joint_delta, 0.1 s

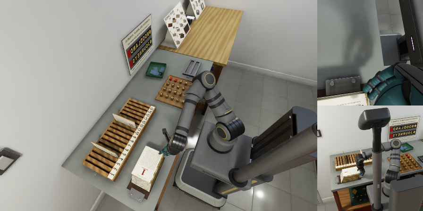R joints 36 55 100 132 111 -75 58, 325 214 94, 61 38 -70, -50 -50 -71, 22, tips 13 22 104, 18 58 106, 4 55 104. Torso joints 574. Base. Camera 206 451 887, 28 -52 -81, -90 -43 -4

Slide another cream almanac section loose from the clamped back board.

R377422434479478456564501t499500501i499498500m500502500 B500500500
